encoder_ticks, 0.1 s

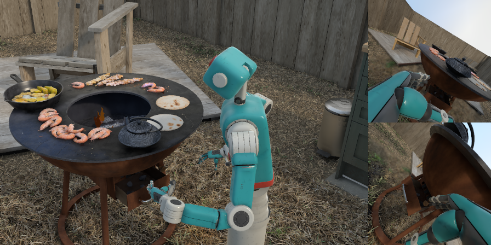R joints -51 51 -12 110 96 38 -46, 161 -266 545, 33 -5 -94, 93 -13 33, 63, tips 10 -8 81, 14 70 82, 3 70 83, -8 70 80, -19 69 68. L joints 6 25 9 105 101 -68 17, 325 108 721, -19 -97 -13, -98 18 9, 63, tips 10 8 81, 14 -69 82, 3 -70 83, -8 -70 80, -19 -69 68. Torso joints 162. Camera 206 1234 1580, 4 -88 -48, -100 -5 1
1468,2631,1916,3296,3137,2482,1519,63,10,-8,81,14,70,82,3,70,83,-8,70,80,-19,69,68,2116,2335,2147,3247,3201,1278,2239,63,10,8,81,14,-69,82,3,-70,83,-8,-70,80,-19,-69,68,162

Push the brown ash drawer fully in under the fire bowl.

1455,2629,1935,3312,3135,2479,1517,63,10,-8,81,14,69,83,3,70,83,-8,70,80,-19,68,67,2114,2342,2151,3270,3202,1283,2256,63,10,8,81,14,-69,82,3,-70,83,-8,-70,80,-19,-69,68,138
